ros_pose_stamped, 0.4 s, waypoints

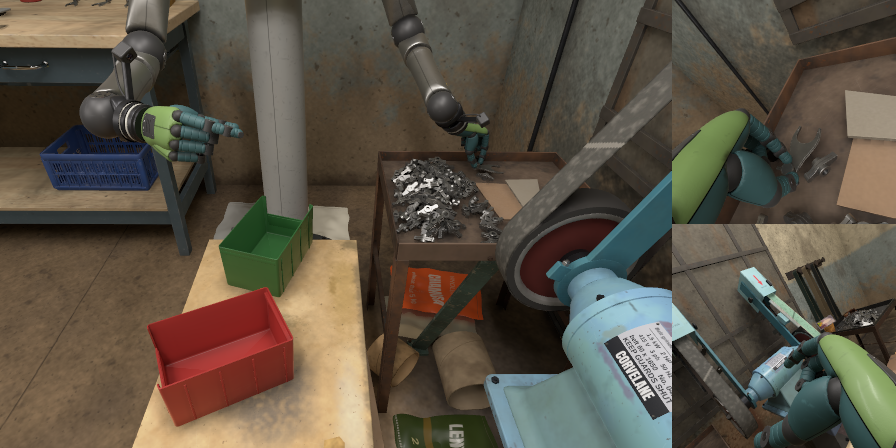R 632 -114 476, -2 97 -24, 95 9 31, 57, tips 15 -4 125, 15 91 126, 6 44 74, -10 40 67, -21 39 60. L 309 509 202, 9 22 -97, 48 -86 -15, 2, tips 15 -34 124, 16 -60 126, 6 -44 68, -10 -41 60, -22 -40 54. Camera 1266 -77 746, -79 16 -59, 19 98 1
right_pose: {position: {x: 0.6319, y: -0.1144, z: 0.4756}, orientation: {x: -0.455, y: -0.644, z: -0.496, w: 0.364}}
right_gripper: {position: 0.0566}
right_thumb: {thumb_x: 0.0153, thumb_y: -0.0044, thumb_z: 0.1248}
right_index: {index_x: 0.0152, index_y: 0.0909, index_z: 0.1255}
right_middle: {middle_x: 0.0063, middle_y: 0.0435, middle_z: 0.0744}
right_ring: {ring_x: -0.0098, ring_y: 0.0399, ring_z: 0.0666}
right_little: {little_x: -0.0211, little_y: 0.0388, little_z: 0.0596}
left_pose: {position: {x: 0.3088, y: 0.5093, z: 0.2019}, orientation: {x: -0.963, y: -0.244, z: -0.069, w: 0.096}}
left_gripper: {position: 0.0025}
left_thumb: {thumb_x: 0.0150, thumb_y: -0.0344, thumb_z: 0.1241}
left_index: {index_x: 0.0164, index_y: -0.0598, index_z: 0.1255}
left_middle: {middle_x: 0.0063, middle_y: -0.0441, middle_z: 0.0678}
left_ring: {ring_x: -0.0098, ring_y: -0.0413, ring_z: 0.0602}
left_little: {little_x: -0.0215, little_y: -0.0403, little_z: 0.0543}

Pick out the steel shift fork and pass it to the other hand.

right_pose: {position: {x: 0.5851, y: -0.0808, z: 0.4587}, orientation: {x: -0.336, y: -0.750, z: -0.509, w: 0.256}}
right_gripper: {position: 0.0356}
right_thumb: {thumb_x: 0.0153, thumb_y: 0.0126, thumb_z: 0.1245}
right_index: {index_x: 0.0152, index_y: 0.0809, index_z: 0.1253}
right_middle: {middle_x: 0.0066, middle_y: 0.0439, middle_z: 0.0738}
right_ring: {ring_x: -0.0099, ring_y: 0.0400, ring_z: 0.0663}
right_little: {little_x: -0.0207, little_y: 0.0388, little_z: 0.0596}
left_pose: {position: {x: 0.3243, y: 0.4527, z: 0.2743}, orientation: {x: -0.977, y: -0.168, z: -0.117, w: 0.055}}
left_gripper: {position: 0.0000}
left_thumb: {thumb_x: 0.0169, thumb_y: -0.0512, thumb_z: 0.1182}
left_index: {index_x: 0.0188, index_y: -0.0427, index_z: 0.1194}
left_middle: {middle_x: 0.0063, middle_y: -0.0441, middle_z: 0.0637}
left_ring: {ring_x: -0.0098, ring_y: -0.0421, ring_z: 0.0572}
left_little: {little_x: -0.0217, little_y: -0.0417, little_z: 0.0513}
